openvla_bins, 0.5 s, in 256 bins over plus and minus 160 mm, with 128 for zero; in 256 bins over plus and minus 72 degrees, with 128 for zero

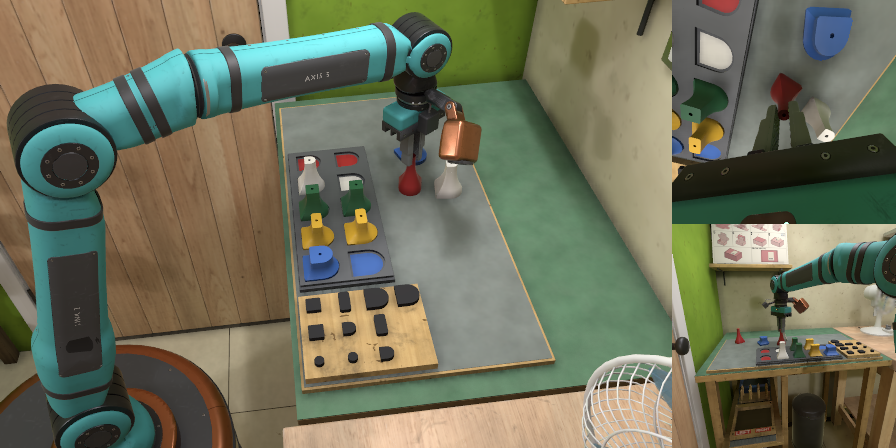R 140 -126 1148, 4 70 71, 77 -47 43, 14. Base. Camera 823, -4 -70 -71

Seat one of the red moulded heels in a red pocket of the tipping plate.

90 102 119 126 99 99 1 128 128 128
